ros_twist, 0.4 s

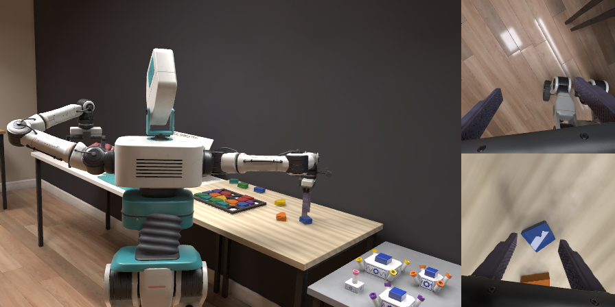R 171 -675 49, 0 0 -100, -88 48 0, 73. L 320 320 227, 0 0 -100, 24 -97 0, 128. Base. Camera -1549 9 656, 97 -18 -19, -17 -98 5

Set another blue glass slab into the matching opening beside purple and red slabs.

right_twist: {linear: {x: 0.004, y: 0.001, z: -0.036}, angular: {x: -0.01, y: 0.02, z: 0.00}}
right_gripper: {position: 0.073}
left_twist: {linear: {x: 0.000, y: 0.000, z: 0.000}, angular: {x: 0.00, y: 0.00, z: 0.00}}
left_gripper: {position: 0.128}
cmd_vel: {linear: {x: 0.000, y: 0.000}, angular: {z: 0.000}}
